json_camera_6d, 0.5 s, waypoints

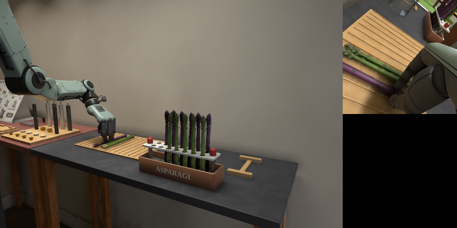R -296 115 1156, 3 99 17, 78 8 -63, 4, tips 20 39 149, 21 72 150, 8 52 90, -13 49 80. Base. Camera 354, 0 -98 -18
{"arm": {"position": [-0.296, 0.115, 1.156], "rotation": [0.630, -0.149, 0.762, 0.776, 0.082, -0.626], "gripper": 0.004, "thumb": [0.020, 0.039, 0.149], "index": [0.021, 0.072, 0.150], "middle": [0.008, 0.052, 0.090], "ring": [-0.013, 0.049, 0.080]}, "base": [0.000, 0.000, 0.000]}

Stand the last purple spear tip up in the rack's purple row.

{"arm": {"position": [-0.295, 0.119, 1.156], "rotation": [0.630, -0.149, 0.762, 0.776, 0.083, -0.625], "gripper": 0.002, "thumb": [0.019, 0.041, 0.149], "index": [0.021, 0.070, 0.150], "middle": [0.007, 0.053, 0.090], "ring": [-0.013, 0.049, 0.080]}, "base": [0.000, 0.000, 0.000]}
